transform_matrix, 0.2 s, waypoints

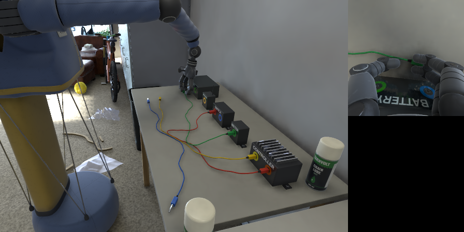R 758 194 11, -20 -6 -98, -24 97 -1, 26, tips 0 -25 159, 15 24 160, -15 24 160. Base. Camera 583 -1172 571, 7 88 -47, 100 -7 1
matrix: -0.950 -0.239 -0.201 0.758 -0.232 0.971 -0.056 0.194 0.209 -0.006 -0.978 0.011; gripper: 0.026; thumb: 0.000 -0.025 0.159; index: 0.015 0.024 0.160; middle: -0.015 0.024 0.160
base: 0.000 0.000 0.000

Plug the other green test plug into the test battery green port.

matrix: -0.950 -0.239 -0.199 0.758 -0.233 0.971 -0.055 0.194 0.206 -0.006 -0.978 0.010; thumb: 0.000 -0.026 0.159; index: 0.015 0.025 0.160
